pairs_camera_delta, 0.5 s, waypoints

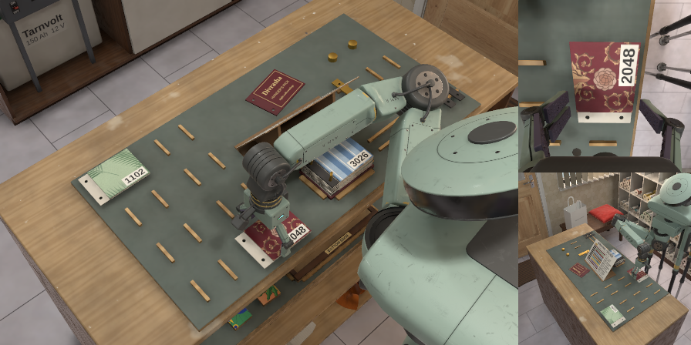R 16 136 1341, 1 60 80, 66 59 -46, 108. Base. Camera 1198, -1 -60 -80

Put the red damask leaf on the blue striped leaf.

position x=+0 y=+9 z=+14 rotation rx=+0.1 ry=-0.5 rz=-0.2 grip=-18 | base forward=+0 left=+0 turn_left=+0.0
